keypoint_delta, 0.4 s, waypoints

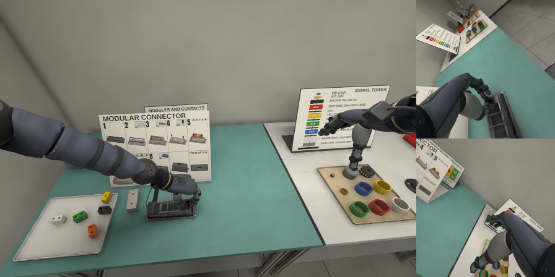R 326 317 310, 0 100 0, -10 0 99, 96, tips 15 -12 123, 21 106 124, 4 106 125, -13 107 122, -28 104 102. L -74 596 308, 0 100 0, -97 0 -23, 19, tips 15 -30 125, 24 -64 125, 7 -64 125, -10 -40 66, -21 -39 60. Base. Head -6 43. Camera 654, 0 68 73, 100 0 0

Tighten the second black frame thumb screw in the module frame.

R500500500 L500500500497500495503499506t500500500i500501501m500500500r500500500l500500500 B500500500
